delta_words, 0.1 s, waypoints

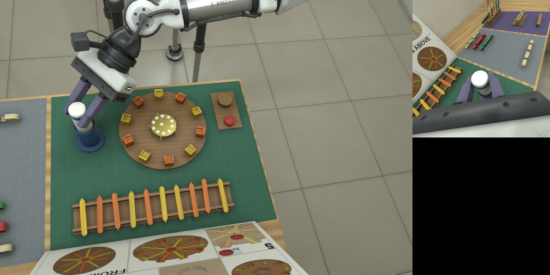R -179 573 307, -54 58 -62, -75 0 66, 31. Camera 694, 11 90 43, 99 -12 0

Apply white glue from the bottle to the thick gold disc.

R down 8 ccw 1 close 3
